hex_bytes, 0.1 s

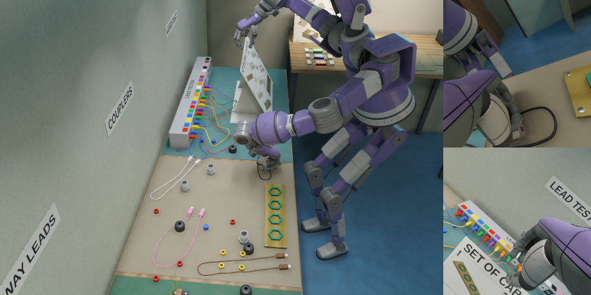R 100 634 1558, -2 100 1, -100 -2 -8, 23, tips 15 27 125, 24 66 125, 6 66 125, -10 40 66. L 180 970 1125, 0 100 0, -95 0 -31, 0, tips 18 -40 107, 19 -53 108, 7 -44 72, -10 -40 63. Base. Camera 966, 0 60 80, 100 1 0

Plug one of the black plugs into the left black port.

800800800800800800C218008008008008008008008008008008008008068017C3800800800FE88008008008008008008008007F4800800800800800800
